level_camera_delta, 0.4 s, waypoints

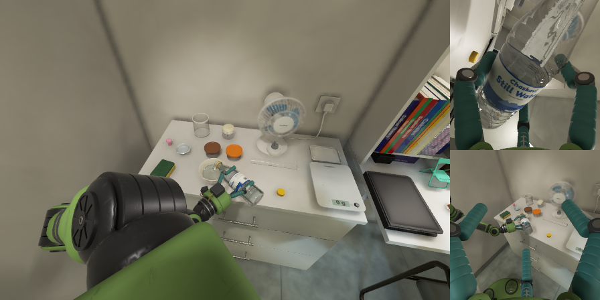R 308 210 79, -49 7 87, 80 -36 48, 102. L 61 560 414, 73 0 68, -58 -52 62, 85. Camera 662, 0 71 71, 100 0 0

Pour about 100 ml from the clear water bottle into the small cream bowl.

R500500500 L500497500498500498495
